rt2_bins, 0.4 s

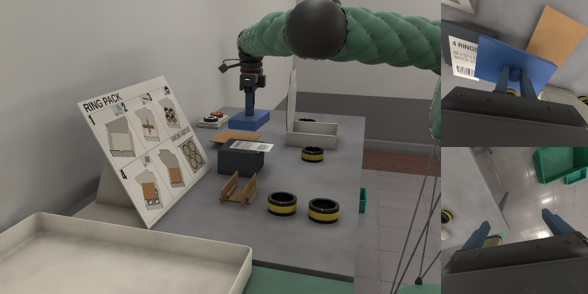R 626 -553 249, 0 0 -100, 0 -100 0, 110. L 688 262 147, 0 0 -100, 19 -98 0, 23. Base. Camera 200 1559 457, 39 -87 -29, -91 -41 1

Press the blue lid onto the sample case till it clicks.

0 128 128 128 128 128 128 0 179 69 128 128 129 131 222 128 128 128
